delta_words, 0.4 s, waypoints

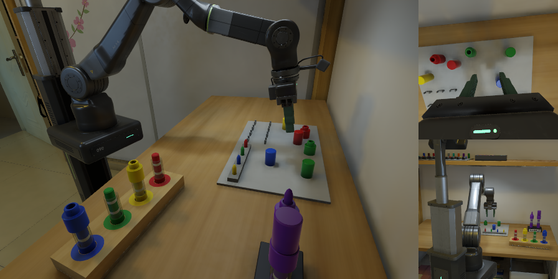R 212 248 582, 17 98 -6, -33 0 -94, 50. Base. Camera 370, -2 44 90, 100 5 0

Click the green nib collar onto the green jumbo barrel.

R right 71 down 42 away 34 tipnear 1 tipright 1 B500500500
